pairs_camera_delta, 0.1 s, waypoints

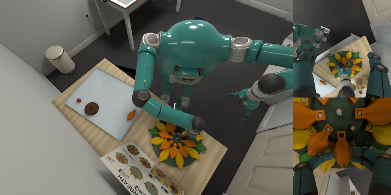R 264 230 872, 8 41 91, -44 -80 40, 36, tips 0 -27 129, 12 26 131, -12 27 131. L 439 53 674, 6 42 90, 24 87 -42, 126, tips 0 75 145, 12 -74 147, -12 -74 147. Base. Camera 1711, -5 -43 -90

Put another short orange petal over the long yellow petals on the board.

R: position x=+1 y=+3 z=+6 rotation rx=-0.2 ry=-0.6 rz=+0.3 grip=-15 thumb thumb_x=+0 thumb_y=+3 thumb_z=-1 index index_x=+0 index_y=-1 index_z=-1 middle middle_x=+0 middle_y=-3 middle_z=-1 | L: position x=-1 y=+0 z=+0 rotation rx=+0.1 ry=+0.0 rz=+0.4 | base forward=+0 left=+0 turn_left=+0.0
